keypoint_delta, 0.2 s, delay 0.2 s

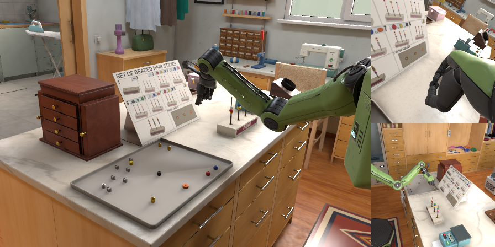R 68 391 1222, -19 98 3, 27 2 96, 5, tips 18 32 106, 18 60 108, 7 43 67, -10 41 60. Base. Camera 551, 1 36 93, 100 -4 0

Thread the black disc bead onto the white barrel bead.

R534486536487497525492496514t499502499i500497498m500500500r500500500 B500500500
